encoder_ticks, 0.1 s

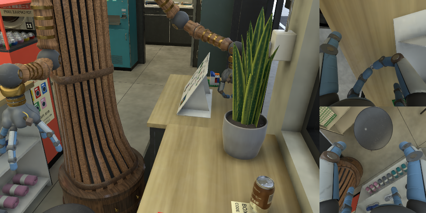R joints 21 -4 16 109 5 -100 99, 444 -499 899, 12 0 -99, -70 -71 -8, 195, tips 0 -110 179, 109 0 179, 0 109 179, -109 0 179. L joints 77 42 -88 75 43 -79 69, 596 551 847, 1 1 -100, -38 -93 -1, 9, tips 0 14 162, 121 0 175, 0 -14 162, -121 0 174. Torso joints 583. Base. Camera 1375 -673 1487, -67 59 -45, 66 75 0
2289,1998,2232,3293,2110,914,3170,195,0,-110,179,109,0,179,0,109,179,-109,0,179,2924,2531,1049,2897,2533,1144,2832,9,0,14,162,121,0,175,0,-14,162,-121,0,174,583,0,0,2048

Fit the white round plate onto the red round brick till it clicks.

2288,1998,2232,3292,2109,916,3171,195,0,-110,179,109,0,179,0,109,179,-109,0,179,2996,2544,1034,2931,2549,1121,2780,0,0,12,161,121,0,175,0,-11,160,-121,0,174,584,0,0,2048
